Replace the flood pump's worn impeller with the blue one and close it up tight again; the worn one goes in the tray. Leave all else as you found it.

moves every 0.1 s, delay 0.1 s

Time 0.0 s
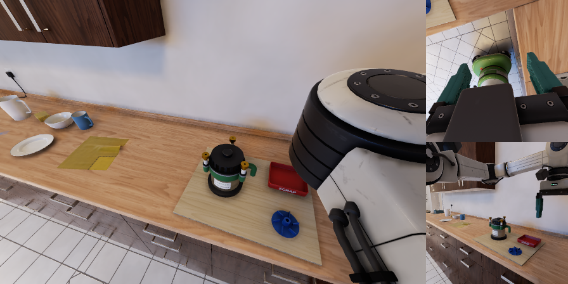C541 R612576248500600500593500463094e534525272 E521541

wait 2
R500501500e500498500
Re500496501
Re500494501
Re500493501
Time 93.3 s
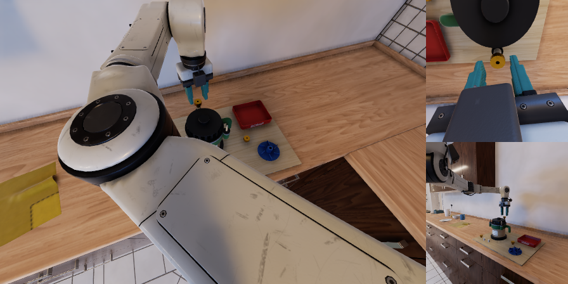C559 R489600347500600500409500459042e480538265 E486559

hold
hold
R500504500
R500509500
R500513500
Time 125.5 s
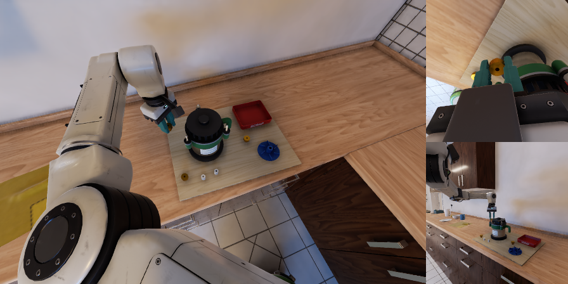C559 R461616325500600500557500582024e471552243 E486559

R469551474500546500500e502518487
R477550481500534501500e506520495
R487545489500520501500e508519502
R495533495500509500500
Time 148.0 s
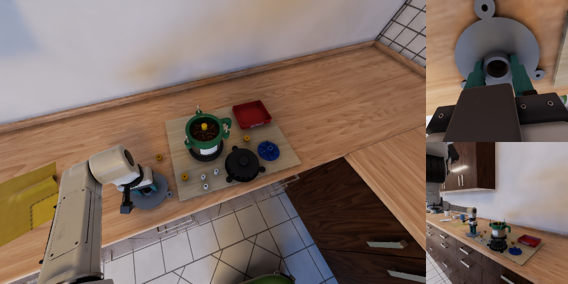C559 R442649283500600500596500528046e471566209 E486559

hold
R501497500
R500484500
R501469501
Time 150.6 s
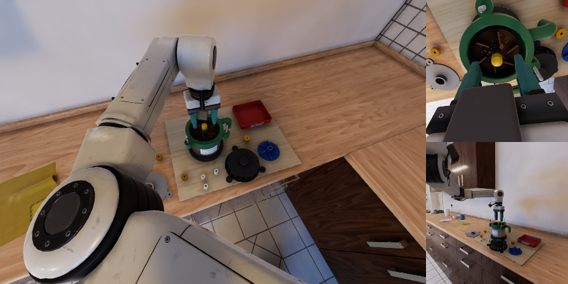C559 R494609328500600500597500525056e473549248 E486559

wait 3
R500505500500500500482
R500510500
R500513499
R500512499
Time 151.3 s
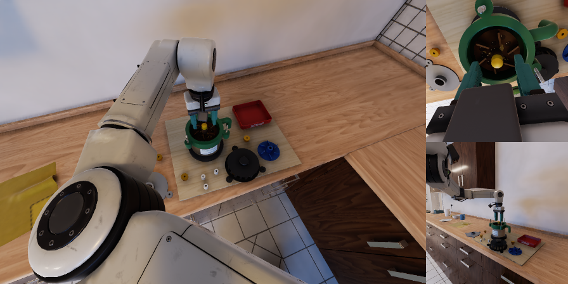C559 R494611328500600500597500525056e473550248 E486559

R500508500
hold
hold
hold
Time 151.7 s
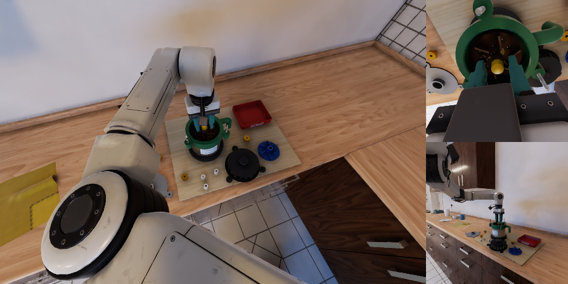C559 R494614328500600500597500525038e473552248 E486559

hold
hold
R500499499500501500462
hold
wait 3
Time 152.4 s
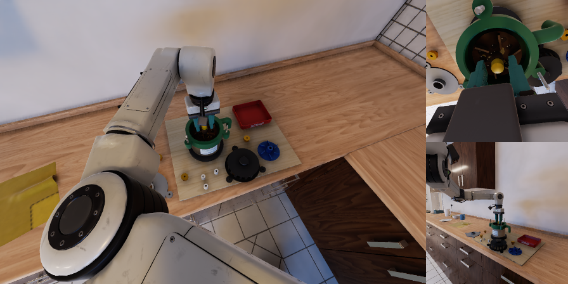C559 R494614328500600500597500524033e473552248 E486559

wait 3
R500498500
R500495500
R500491500
R500488500
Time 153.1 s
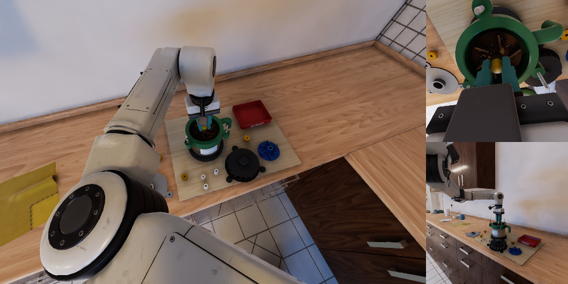C559 R494614328500600500597500524019e473552248 E486559

R500486500
R500491500
R500493500
hold
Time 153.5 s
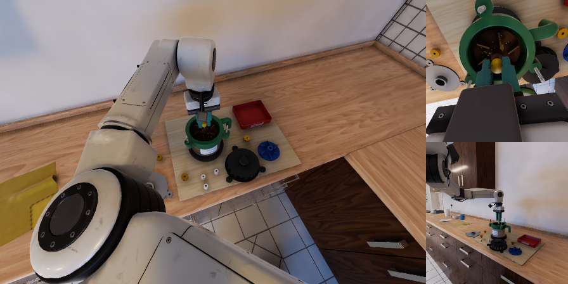C559 R494610328500600500597500524019e473550248 E486559

hold
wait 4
R501500500
hold
hold
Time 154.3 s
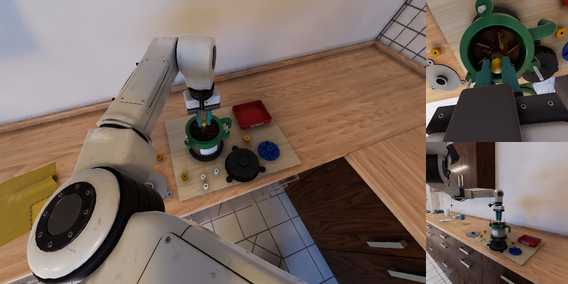C559 R494609328500600500597500524019e473549248 E486559

R500500499
hold
R501500492
R502500478e492498481
R502500459
R500499443
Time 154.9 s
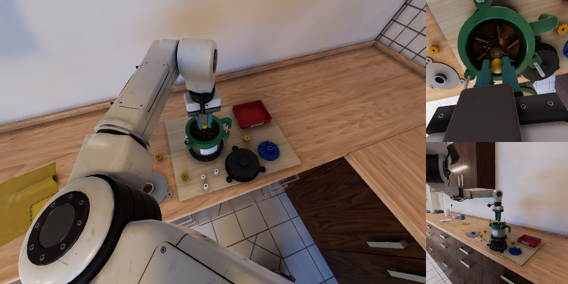C559 R495609324500600500597500524019e471550244 E486559

R490500437
R474502441e490500438
R466514450
R468533458
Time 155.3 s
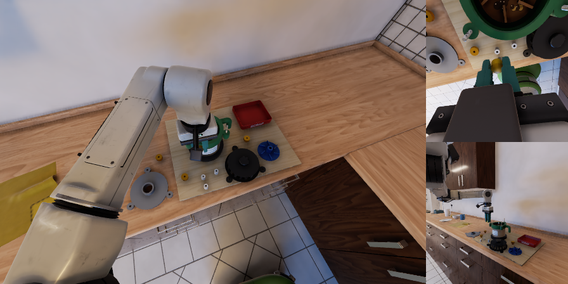C559 R490610300500600501597500524019e466551220 E486559

R477550467
R486560474e511527475
R493560482e511525485
R497553490
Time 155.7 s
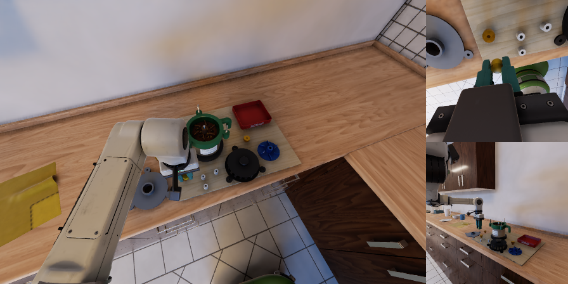C559 R480625286501600500597499524019e468560204 E486559

R498540495
R499526498
R500513500
R501505501
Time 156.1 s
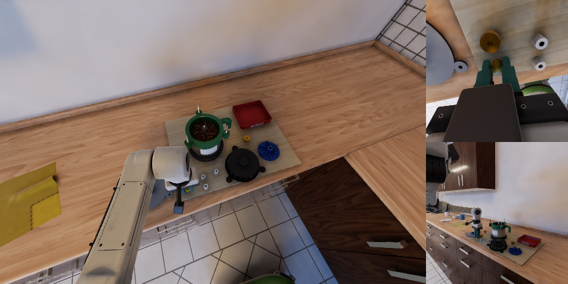C559 R478647282500600500597500524019e472568202 E486559

hold
hold
R500501500500500500521
hold
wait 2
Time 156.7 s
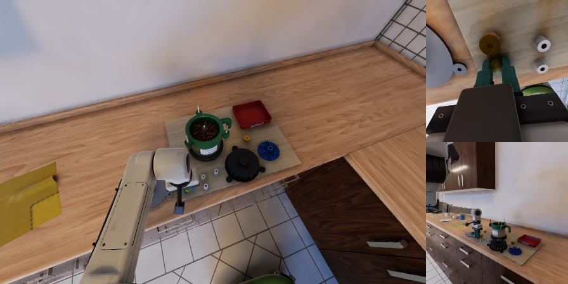C559 R478648282500600500597500524019e472569202 E486559

hold
hold
R500493500
R501480500
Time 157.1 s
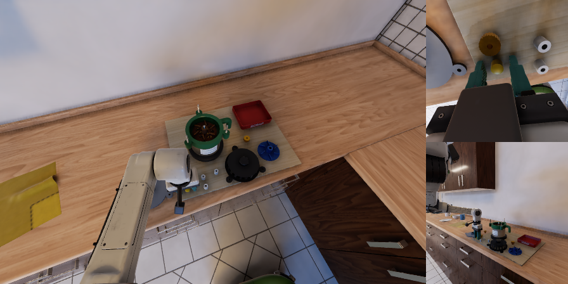C559 R478648282500600500597500524040e473569202 E486559

R502465504
R504452512e489477510
R508446522e487473521
R511447531
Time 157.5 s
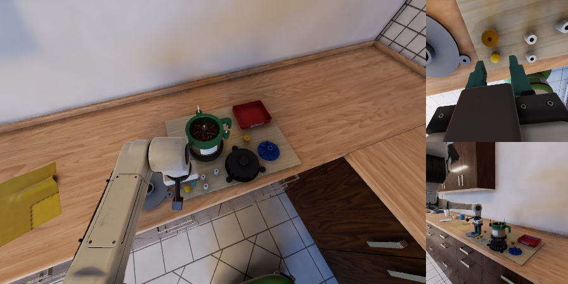C559 R479635285500600500597500524040e470563203 E486559

R517453536
R523460535
R527471533
R529486532e503493539
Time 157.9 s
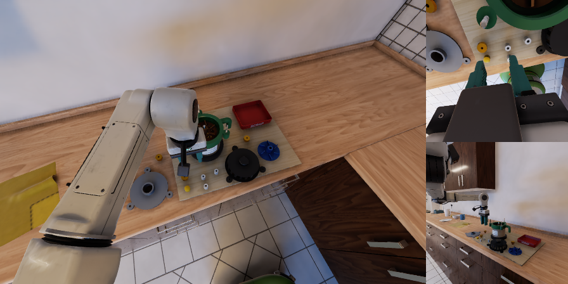C559 R486614298500600500597500524040e466554218 E486559

R522497539e507496544
R510500550e511496550
R501500552e513495548
R498499543
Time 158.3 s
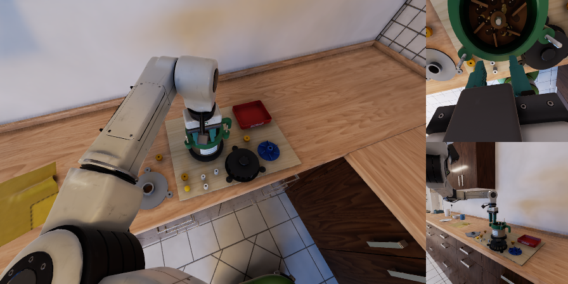C559 R495611316500600500597500524040e469552237 E486559

R497500527
R498500512
hold
hold
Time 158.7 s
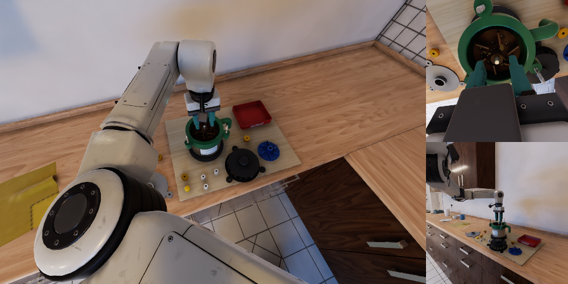C559 R494611328500600500597500524040e473551248 E486559

R500506499
R500512499
R500515500
R499514500
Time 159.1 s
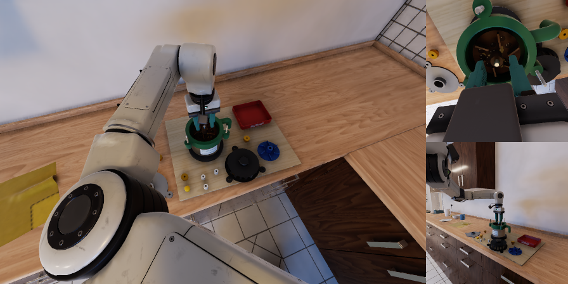C559 R494614328500600500597500524040e473552248 E486559

R500509500
hold
hold
R500500500500499500460
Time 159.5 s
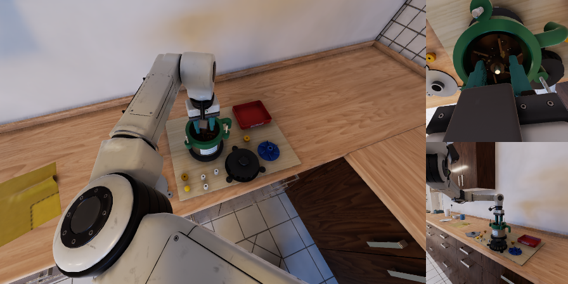C559 R494618328500600500597500524040e474554248 E486559

hold
hold
hold
hold
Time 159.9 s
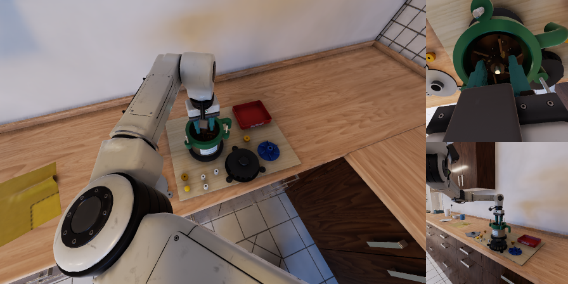C559 R494618328500600500597500525033e474554248 E486559

hold
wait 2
R500499499
R500496499
R500492499
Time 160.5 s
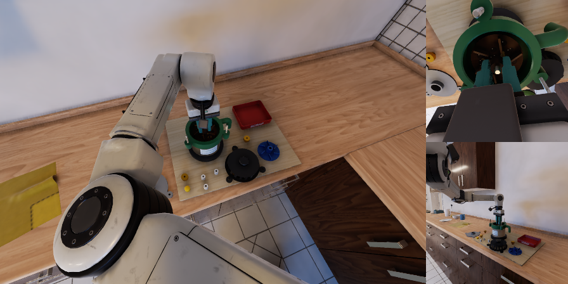C559 R494618328500600500597500525020e474554248 E486559

R500490500
R500489500
R500486500
R501482500
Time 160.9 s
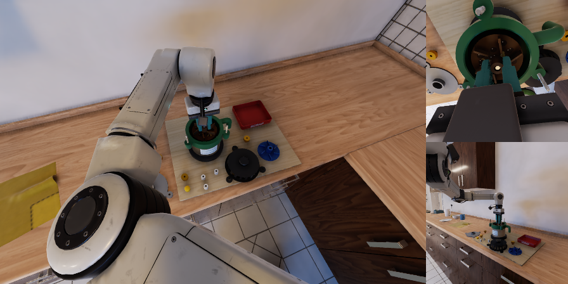C559 R494614328500600500597500525020e474553248 E486559

R501479500e497487502
R500481500e497487501
R500487500
hold
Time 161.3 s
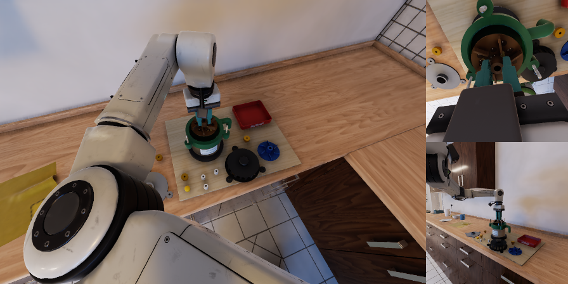C559 R494607328500600500597500525020e473549248 E486559

R500501500
hold
R500501499
R506500503
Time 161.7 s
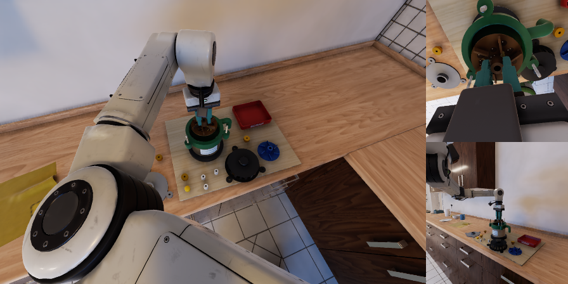C559 R494607328500600500597500525020e473548248 E486559

R515500511
R528500521
R540500530
R548499536e526496544
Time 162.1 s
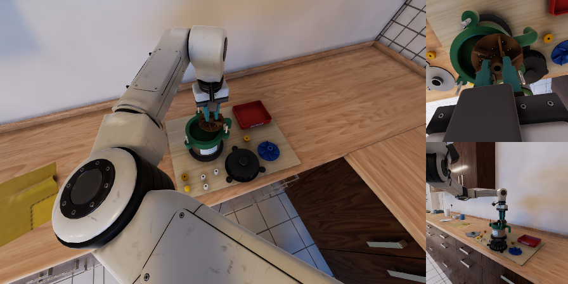C559 R503607334500600500597500525020e475549254 E486559

R550499538e530495545
R549500538e534496544
R550502537e538498542
R549508536e541500539
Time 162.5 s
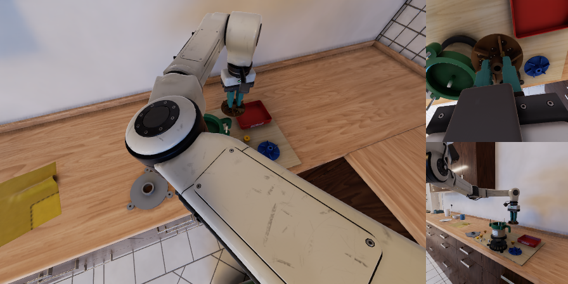C559 R524607350500600500597500525020e488547273 E486559

R547517535
R541530531
R534542525
R523547517
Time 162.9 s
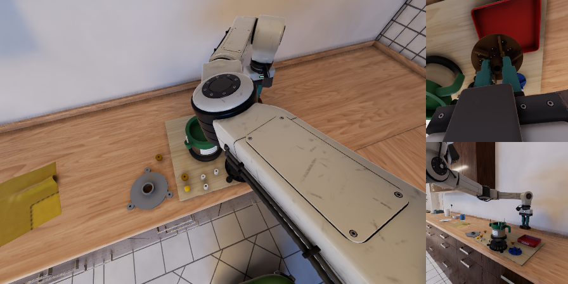C559 R543616364500600500597500525020e507549288 E486559

R512544510
R504535504
R501525501
R500519500
